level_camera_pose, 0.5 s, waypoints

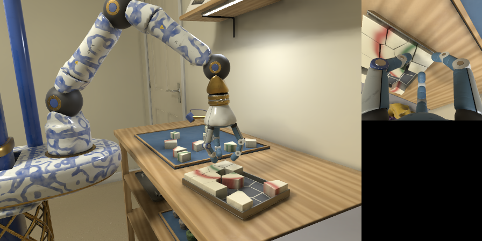R 110 249 703, 5 100 -4, 79 -1 61, 46, tips 0 -31 146, 27 15 147, -27 15 146. Base. Camera 310, -1 19 98, 100 4 0
R528562426505600496579499561046t500500500i500500500m500500500 B500500500

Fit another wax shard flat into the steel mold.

R525561430504600496579499561053t500497500i503502500m497502500
